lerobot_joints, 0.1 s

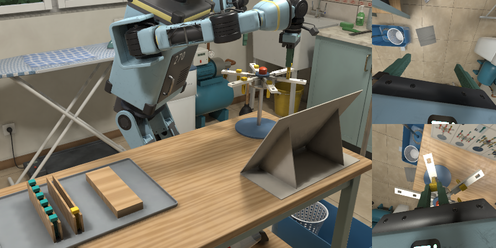R joints 123 2 -91 62 -78 95 60, 543 24 303, 0 1 -100, 2 -100 -1, 17. L joints 112 129 -81 132 -84 99 -126, 162 539 239, 0 0 -100, -77 64 0, 110. Torso joints 460. Base. Camera 856 -1549 770, -39 82 -42, 90 43 0
{"right_j1.pos": 123.1, "right_j2.pos": 1.5, "right_j3.pos": -90.7, "right_j4.pos": 62.2, "right_j5.pos": -78.0, "right_j6.pos": 95.4, "right_j7.pos": 60.3, "right_grip.pos": 15, "left_j1.pos": 111.9, "left_j2.pos": 129.2, "left_j3.pos": -80.8, "left_j4.pos": 132.5, "left_j5.pos": -83.7, "left_j6.pos": 98.8, "left_j7.pos": -126.3, "left_grip.pos": 100, "t1.pos": 459.9, "forward.pos": 0.0, "left.pos": 0.0, "turn_left.pos": 0.0}

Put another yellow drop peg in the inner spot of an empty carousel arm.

{"right_j1.pos": 122.5, "right_j2.pos": 1.7, "right_j3.pos": -91.0, "right_j4.pos": 62.7, "right_j5.pos": -78.3, "right_j6.pos": 94.8, "right_j7.pos": 60.5, "right_grip.pos": 8, "left_j1.pos": 111.9, "left_j2.pos": 129.2, "left_j3.pos": -80.8, "left_j4.pos": 132.5, "left_j5.pos": -83.7, "left_j6.pos": 98.8, "left_j7.pos": -126.3, "left_grip.pos": 100, "t1.pos": 459.9, "forward.pos": 0.0, "left.pos": -0.1, "turn_left.pos": 0.0}
